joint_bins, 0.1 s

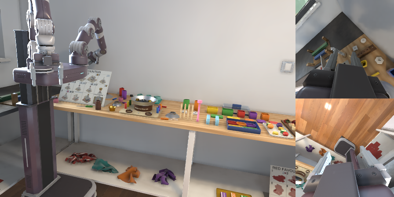R joints 46 2 22 114 0 42 0, 276 -407 1137, 0 0 -100, -71 -70 0, 94. L joints 94 47 1 99 105 -57 -85, -151 638 1102, -82 7 -57, 46 68 -58, 43. Torso joints 825. Base. Camera 922 -1208 1337, -24 94 -25, 96 26 6

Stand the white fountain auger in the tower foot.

128 128 128 128 128 128 128 255 132 130 127 124 134 121 131 117 128 128 128 128
